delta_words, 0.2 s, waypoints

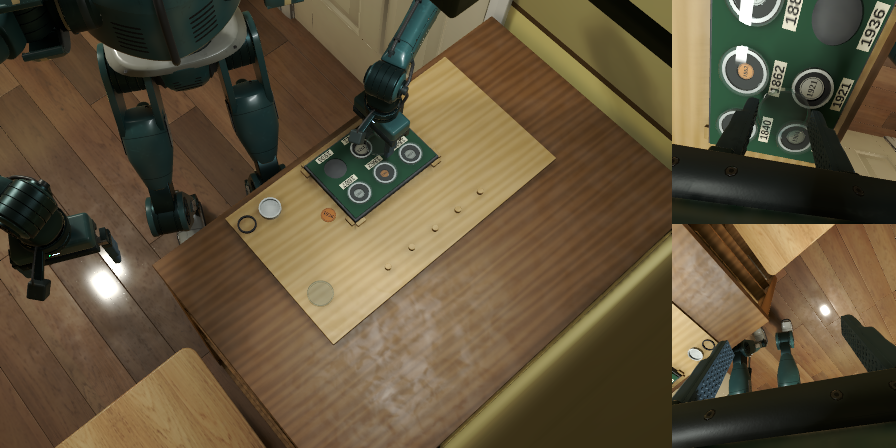R -390 1046 379, 0 100 0, -96 0 -27, 110. L 101 1270 729, 1 100 -1, -66 1 75, 51. Base. Camera 2141, 1 92 40, 100 -1 0

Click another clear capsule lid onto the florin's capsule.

R right 0 L left 29 down 7 away 6 tipaway 0 close 14 B500500500
